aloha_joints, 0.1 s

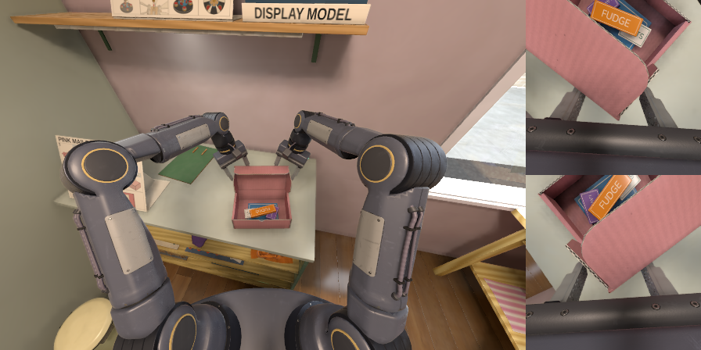R joints -20 40 -11 71 2 71 40, 554 -86 199, -1 25 -97, 49 85 22, 70. L joints 1 40 24 73 -22 72 56, 553 93 199, 1 -25 -97, -52 83 -22, 70. Torso joints 543. Base. Head 0 46. Camera 54 0 698, 69 0 -72, 0 -100 0
[0.022, 0.702, 0.422, 1.268, -0.379, 1.261, 0.977, 0.63, -0.350, 0.696, -0.200, 1.241, 0.036, 1.239, 0.691, 0.64, 0.543, 0.000, 0.000, 0.000, -0.001, 0.800]

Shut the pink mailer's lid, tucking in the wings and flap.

[-0.001, 0.709, 0.422, 1.271, -0.376, 1.251, 0.999, 0.63, -0.370, 0.702, -0.194, 1.243, 0.040, 1.229, 0.712, 0.63, 0.543, 0.000, 0.000, 0.000, 0.000, 0.800]
